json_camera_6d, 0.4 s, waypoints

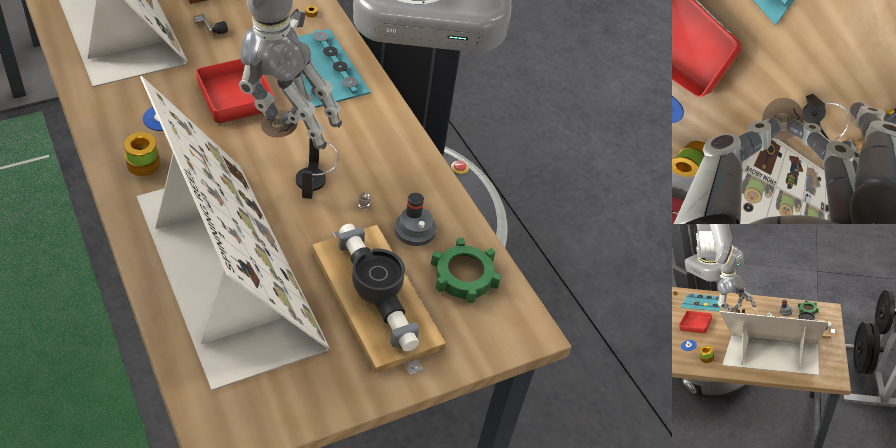R -99 -196 1690, 2 67 74, 88 34 -33, 7, tips 0 -16 175, 30 94 176, 0 14 177, -30 97 175. Camera 1272, 3 -65 -76
{"arm": {"position": [-0.099, -0.196, 1.690], "rotation": [0.467, -0.661, 0.586, 0.884, 0.335, -0.326], "gripper": 0.007, "thumb": [0.000, -0.016, 0.175], "index": [0.030, 0.094, 0.176], "middle": [0.000, 0.014, 0.177], "ring": [-0.030, 0.097, 0.175]}}

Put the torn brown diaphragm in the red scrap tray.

{"arm": {"position": [-0.148, -0.260, 1.753], "rotation": [0.633, -0.575, 0.518, 0.774, 0.463, -0.432], "gripper": 0.000, "thumb": [0.000, -0.007, 0.172], "index": [0.030, 0.094, 0.176], "middle": [0.000, -0.001, 0.171], "ring": [-0.030, 0.095, 0.176]}}
